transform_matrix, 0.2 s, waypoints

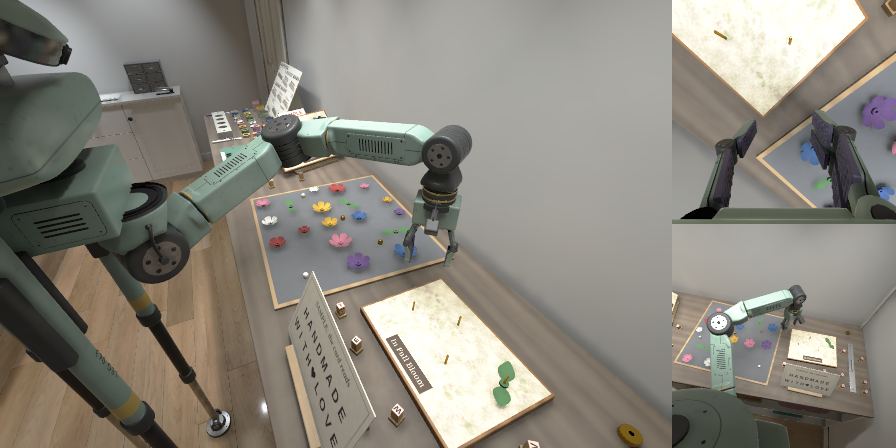R 764 -163 945, 0 0 -100, -72 70 -1, 69. Base. Camera 397 -567 1406, 29 76 -58, 92 -38 -4
matrix: -0.697 -0.717 0.005 0.764 -0.717 0.697 -0.002 -0.163 -0.002 -0.005 -1.000 0.945; gripper: 0.069
base: 0.000 0.000 0.000

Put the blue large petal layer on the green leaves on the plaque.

matrix: -0.665 -0.747 0.001 0.770 -0.747 0.665 -0.002 -0.107 0.001 -0.002 -1.000 0.943
